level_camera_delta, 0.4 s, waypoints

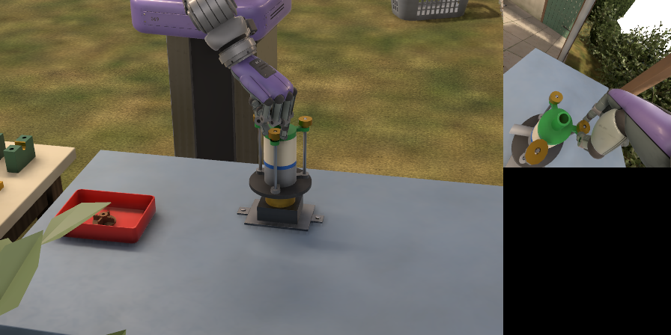R 30 560 1187, 0 100 2, 84 1 -55, 2, tips 14 32 121, 16 65 123, 7 32 74, -8 28 68, -16 30 59. Base. Camera 1561, -1 47 88, 100 2 0

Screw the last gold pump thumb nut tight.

R500500500498584501498t504519493i503481495m500501496r500500496l500501499 B500501500
